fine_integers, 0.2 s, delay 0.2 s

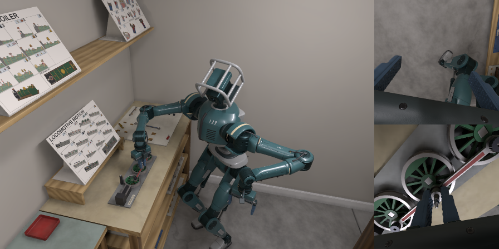R 492 -106 58, 0 0 -100, -97 -24 0, 16. L 189 420 33, 0 0 -100, 42 -91 0, 110. Base. Camera 936 1023 1107, -47 -70 -54, -84 54 2
49170,-10566,5763,24739,-19304,-52,1560,18885,41985,3336,30660,6786,17,11000,0,0,0

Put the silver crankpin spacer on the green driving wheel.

49175,-10566,5762,24724,-19297,-79,2960,18922,41983,3313,30662,6787,4,11000,3,2,1
